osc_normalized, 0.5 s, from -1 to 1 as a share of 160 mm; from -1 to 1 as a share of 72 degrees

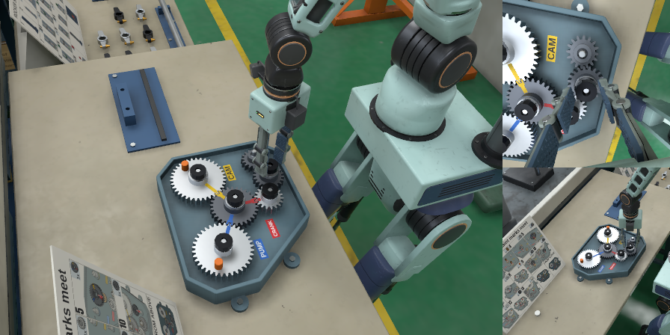R 299 -32 101, 0 0 -100, -91 -41 1, 40. Base. Camera 605 551 828, -27 -60 -75, -94 34 7

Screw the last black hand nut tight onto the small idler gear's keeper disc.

[0.000, 0.000, 0.000, 0.000, 0.000, 0.000, 0.74, 0.000, 0.000, 0.000]
